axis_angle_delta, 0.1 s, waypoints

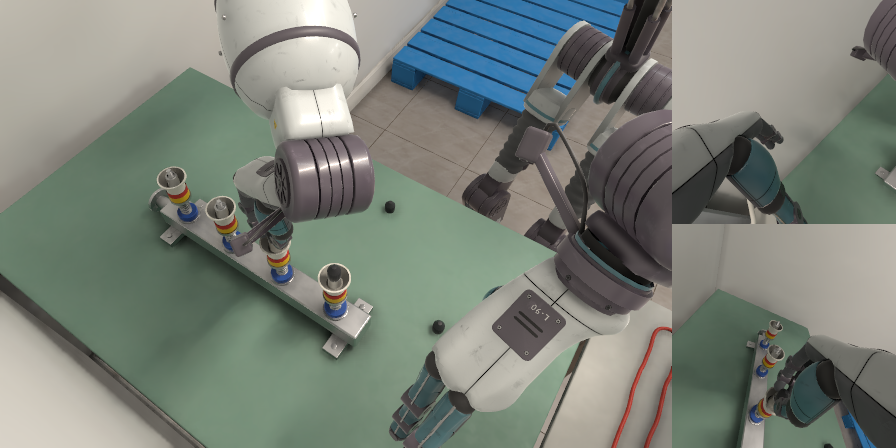R 726 -93 192, 0 0 -100, -11 -99 0, 9, tips 22 41 153, 34 71 154, 8 69 154. L 729 242 322, 0 0 -100, -100 0 0, 119, tips 21 13 152, 30 -130 154, 6 -130 154. Base. Camera 900 271 794, -35 -43 -83, -77 64 -2

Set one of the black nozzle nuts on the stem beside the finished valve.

right position: 0.0 -0.2 0.0; rotation: -0.04 -0.01 1.00 2.5; gripper: 1.1; thumb: 0.0 -0.1 0.0; index: 0.0 0.1 0.0; middle: 0.0 0.1 0.0
left position: 0.0 0.0 0.0
base: 0.0 0.0 -0.1
